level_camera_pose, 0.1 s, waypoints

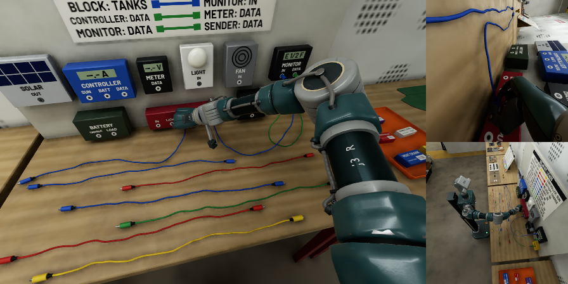R -117 489 588, -13 68 72, -99 0 -17, 3, tips 21 33 107, 18 57 109, 7 46 62, -10 44 56, -22 42 51. Base. Head -12 45. Camera 522, 0 71 71, 100 0 0
R471622397487568572401500483003t500500500i500500500m500500500r500500500l500500500 B500500500 E500500

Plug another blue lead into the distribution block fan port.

R471622400488568572401500483001t501524483i506478483m500500499 B500499500 E500499
